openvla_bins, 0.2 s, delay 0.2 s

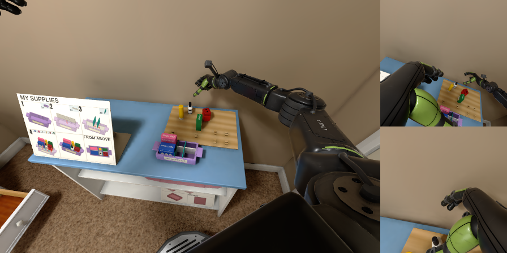R 36 -201 817, -67 40 63, 18 -73 66, 82, tips 15 -2 125, 24 95 125, 7 96 125, -10 40 66, -22 39 60. L -252 -175 198, 75 25 61, 36 62 -70, 96, tips 15 12 123, 21 -106 124, 4 -106 125, -13 -107 122, -28 -104 102. Base. Head -25 48. Camera 1422, 0 -67 -75

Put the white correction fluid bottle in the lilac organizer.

123 142 146 128 128 128 128 128 134 128 128 121 128 128 121 128 128 128 128 128 128 128 128 128 128 128 128 128 255 128 128 128 128 128 128 128 128 128 128 128 128 128 128 128 128 128 128 128 128
